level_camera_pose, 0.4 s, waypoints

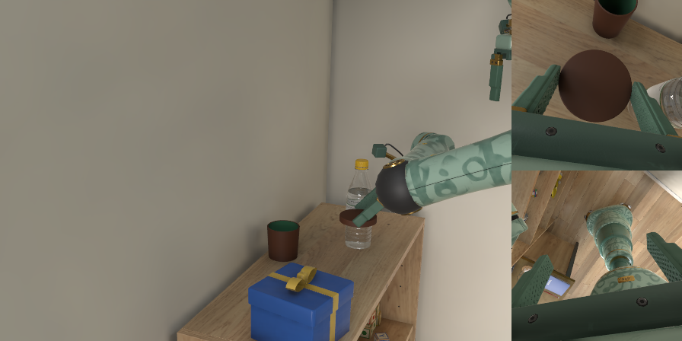R 551 218 1314, 0 100 0, 94 0 34, 110. L 234 488 1318, -68 72 14, 20 0 98, 81. Camera 1663, 0 28 96, 100 0 0
R638554579500600500594500534110 L558622580432572514520500598081

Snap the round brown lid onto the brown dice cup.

L530624579431572509513500599072
